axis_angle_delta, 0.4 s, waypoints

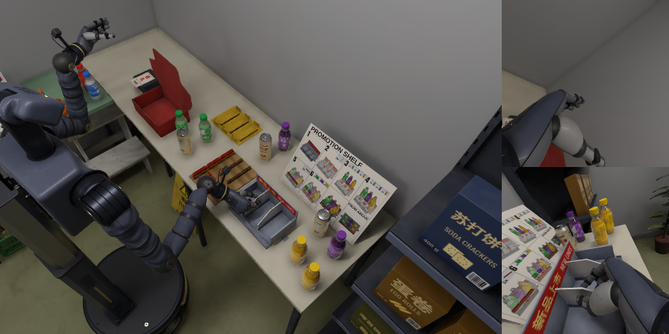R 521 -419 78, 77 -25 -58, -34 -94 -6, 3, tips 15 35 124, 16 59 125, 7 45 64, -10 43 57, -22 41 51. L 546 331 543, 92 -40 5, -40 -92 -1, 96, tips 15 12 123, 21 -106 124, 4 -106 125, -13 -107 122, -28 -104 102. Base. Camera -70 -867 1272, 47 38 -80, 62 -78 -1

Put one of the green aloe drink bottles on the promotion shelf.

right position: 0.0 0.0 0.2; gripper: 0.6; thumb: 0.0 -0.3 0.0; index: -0.1 0.2 0.0; middle: 0.0 -0.1 0.8; ring: 0.1 -0.3 0.6; little: 0.1 -0.2 0.6
left position: 0.0 0.0 0.0
base: 0.0 0.0 0.1
